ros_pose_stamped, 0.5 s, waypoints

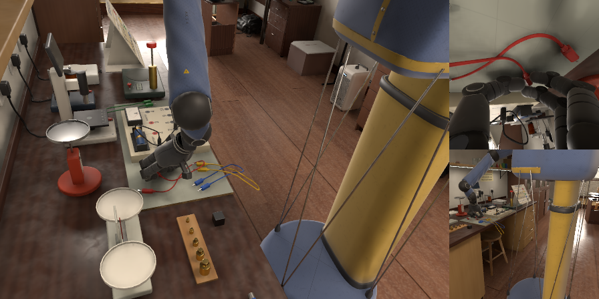R 700 -37 778, 35 -43 -83, 90 39 18, 0, tips 0 -10 158, 15 19 158, -15 6 159. Base. Camera 733 730 1431, -24 -77 -59, -97 23 9
pose: {position: {x: 0.6996, y: -0.0368, z: 0.7780}, orientation: {x: 0.547, y: 0.785, z: -0.080, w: 0.279}}
gripper: {position: 0.0000}
thumb: {thumb_x: 0.0000, thumb_y: -0.0097, thumb_z: 0.1579}
index: {index_x: 0.0152, index_y: 0.0188, index_z: 0.1583}
middle: {middle_x: -0.0152, middle_y: 0.0056, middle_z: 0.1591}
base: {forward: 0.0000, left: 0.0000, turn_left: 0.000}

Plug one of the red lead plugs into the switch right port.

pose: {position: {x: 0.6993, y: -0.0372, z: 0.7922}, orientation: {x: 0.546, y: 0.785, z: -0.082, w: 0.280}}
thumb: {thumb_x: 0.0000, thumb_y: 0.0025, thumb_z: 0.1502}
index: {index_x: 0.0152, index_y: 0.0068, index_z: 0.1546}
middle: {middle_x: -0.0152, middle_y: -0.0056, middle_z: 0.1526}
base: {forward: -0.0001, left: -0.0001, turn_left: -0.001}
